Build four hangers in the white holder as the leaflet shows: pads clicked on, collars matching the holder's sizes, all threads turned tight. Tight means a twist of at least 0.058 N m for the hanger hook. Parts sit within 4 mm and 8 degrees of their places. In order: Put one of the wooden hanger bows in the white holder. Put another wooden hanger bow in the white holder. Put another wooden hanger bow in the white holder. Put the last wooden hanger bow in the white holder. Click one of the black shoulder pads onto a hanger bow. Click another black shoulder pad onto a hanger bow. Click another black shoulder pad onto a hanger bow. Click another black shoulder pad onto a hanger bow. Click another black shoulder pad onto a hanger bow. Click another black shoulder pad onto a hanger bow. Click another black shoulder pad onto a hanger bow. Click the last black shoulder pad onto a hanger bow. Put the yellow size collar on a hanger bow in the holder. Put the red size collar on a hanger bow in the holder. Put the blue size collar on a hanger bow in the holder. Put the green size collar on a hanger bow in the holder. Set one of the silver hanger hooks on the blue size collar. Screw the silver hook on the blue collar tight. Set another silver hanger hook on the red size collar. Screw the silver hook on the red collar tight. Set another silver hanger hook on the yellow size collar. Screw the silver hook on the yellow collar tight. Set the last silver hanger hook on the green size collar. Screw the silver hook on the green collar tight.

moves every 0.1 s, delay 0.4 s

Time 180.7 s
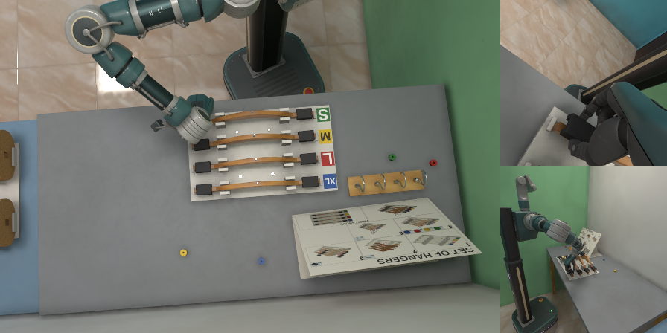C582 R456822331503599484492516598015t516526624i516567626m507545563r490543556l478542551e408729359

R500502497
R501502496501500500500
R501502495503500500500
R501503495506500500500
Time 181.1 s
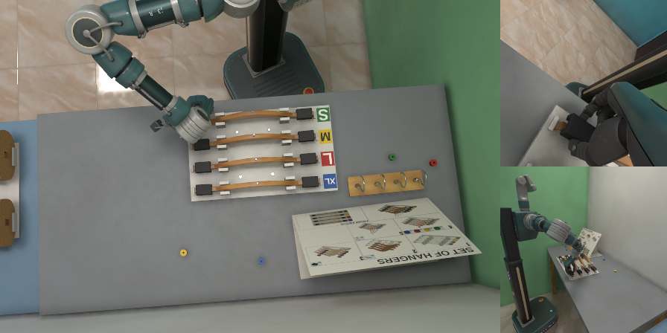C582 R456824331504599483492517598015t516526624i516567625m507545563r490543556l478542551e408729359

R501505495509500500500
R501505496510500501500
R501505498508500501500
hold
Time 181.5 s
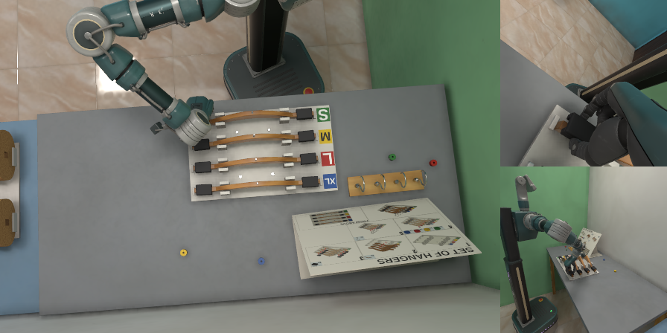C582 R456824331504599486492514599015t516527624i516568626m507545563r490543556l478542551e409729357

R501505499
hold
hold
R501503500
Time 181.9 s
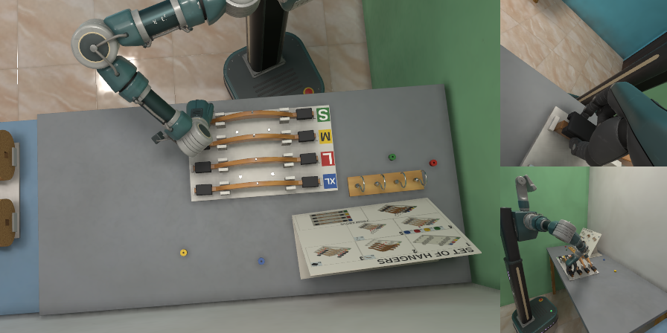C582 R456825330503600498492502600014t516528624i516569626m507545563r490543556l478542551e411731351

R501501500498500500500
R501499501495500500500
R501496503493500499500
R500493504492500499500
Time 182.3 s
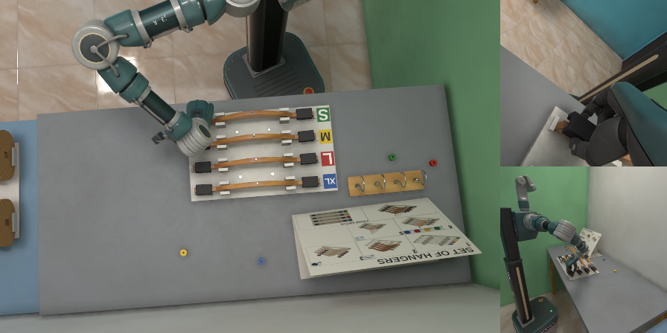C582 R456825331503600498492502600014t516528624i516569626m507545563r490543556l478542551e411731350

R500491505492500500500
R501493504494500500500
R501496503496500500500
hold
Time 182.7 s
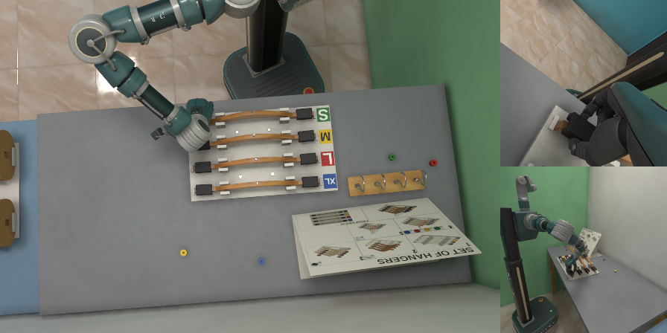C582 R456824331504600491492509599015t517527624i516568626m507545563r490543556l478542551e410730354

hold
hold
R501501500501500500500
R501502500502500500500
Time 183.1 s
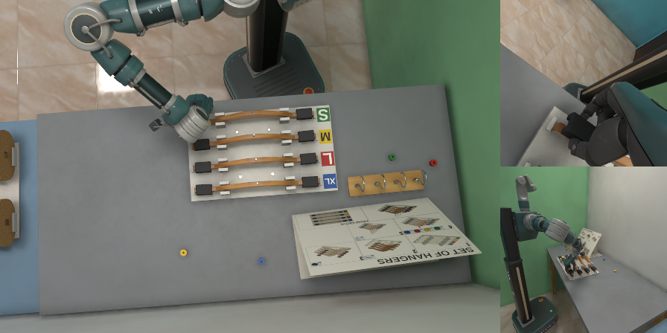C582 R456821331504598483492517598015t517527624i516568626m507545563r490543556l478542551e408728360

R501503499503500499500
R500504498504500499500
R500505499
R500506499502500500500
R501504499
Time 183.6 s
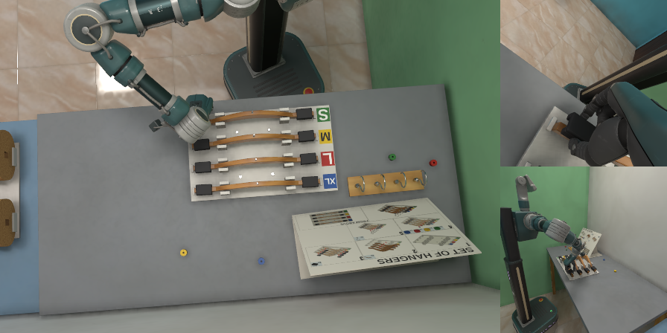C582 R456822331504599485492516598015t517527624i516568626m507545563r490543556l478542551e408728359

R501502497
R501501497501500500500
R501501497502500500500
R501502497506500500500
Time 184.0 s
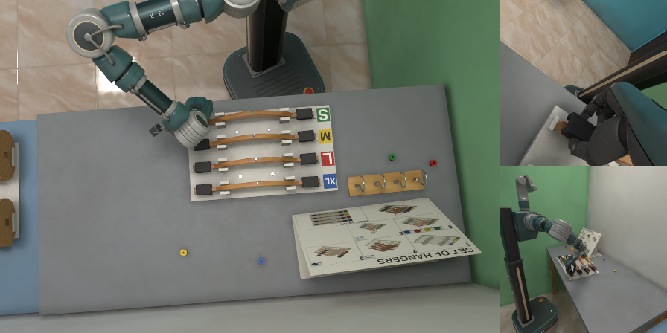C582 R456824331505599489492512599015t517527624i516568626m507545563r490543556l478542551e409729356

R501503497509500501500
R502503498509500501500
R502502499507500500500
R501501500504500500500
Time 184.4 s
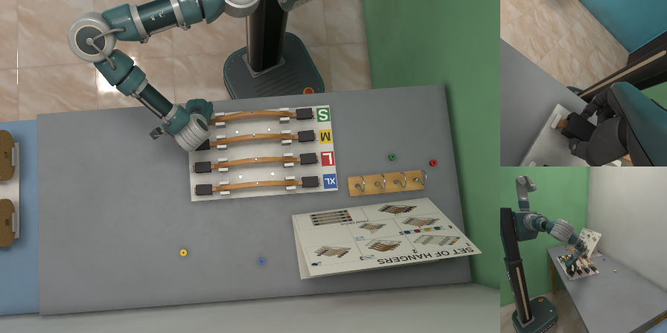C582 R456825330505599491492509599015t516527624i516568626m507545563r490543556l478542551e410730354

hold
hold
R502501501t503528489i504469487
R502503501t505540481i507458478
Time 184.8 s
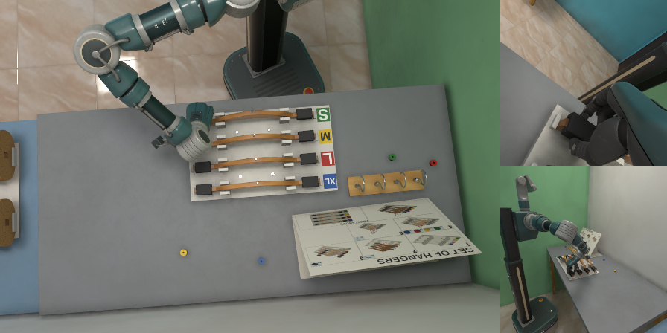C582 R456826330504600503492497600015t516527624i516568626m507545563r490543556l478542551e412731348

R500503501t505541480i507458477
R498502501t505542479i508457477
R499502501i509457477
R500504501t505541480i509456477
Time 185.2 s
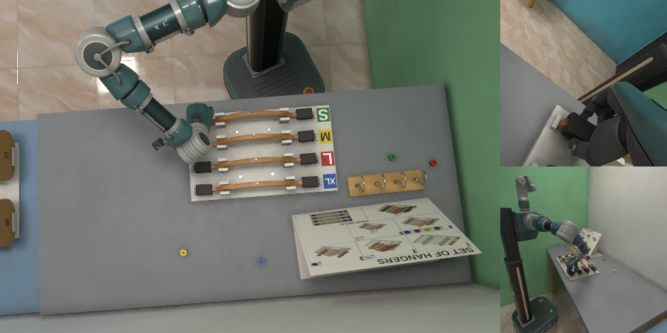C582 R456826330504600504492496600015t516527624i516568625m507545563r490543556l478542551e413731347

R500508501
R500511501
R500511501
R500509502
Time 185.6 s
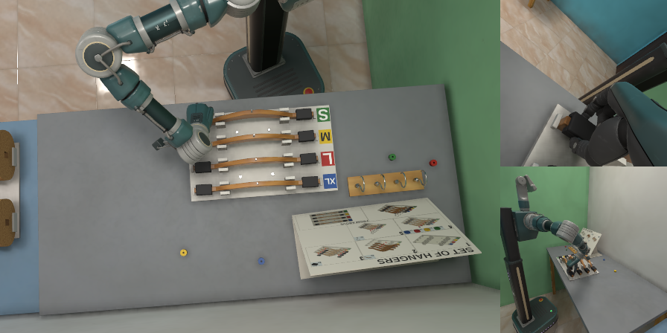C582 R456827330504600504492496600013t516529624i515568625m507545563r490543556l478542551e413731346

R500504502
R500499502500499500500
R500496502500496500500
R500493502500495500500
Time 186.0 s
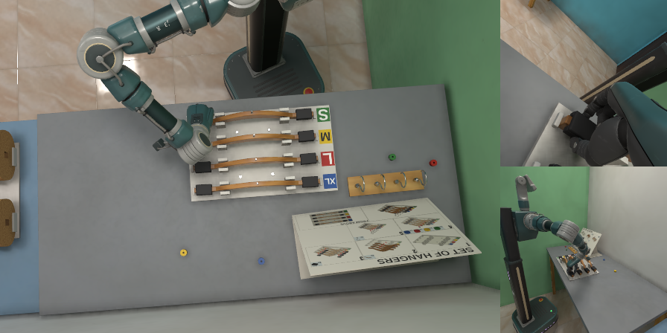C582 R456828329504600504491496600013t516529624i515569625m507545563r490543556l478542551e413732345

R501493502500503500500
R500495501500511500500
R500498501500506500500
R500499501500497501500
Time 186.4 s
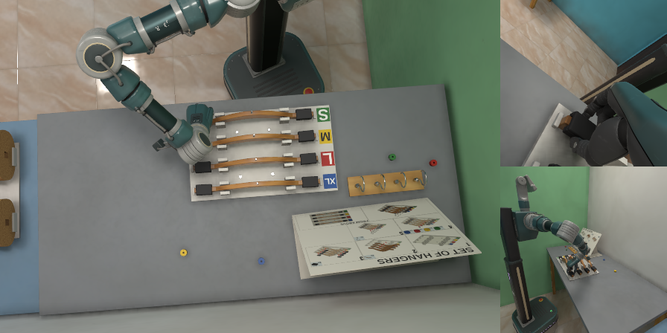C582 R456827329504600504489496599013t516529624i515569625m507545563r490543556l478542551e413732346

R501499501
R500499501500498500500
R500499501
hold
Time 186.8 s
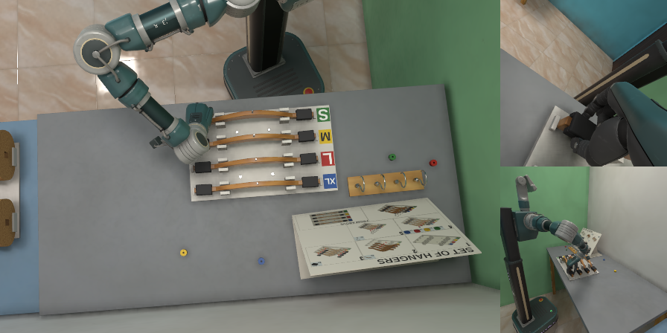C582 R456826330505600504496496600013t514529624i515569625m507545563r490543556l478542551e412731348

hold
R500503501t503532487i506465486
R500507501t501511497i502487497
Rt500499500i500501500
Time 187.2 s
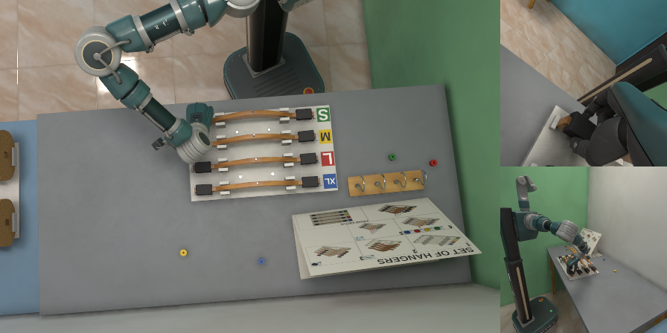C582 R456825330504600505492496600013t516529624i515569625m507545563r490543556l478542551e413731347

Rt500499500i499501500
Rt500499500i500502500
R501499501t500499500i500502500
R501495501t500494500i500505500m500499502r500499501l500499501
R501490501t500492500i500505500m500499505r500497503l500500503
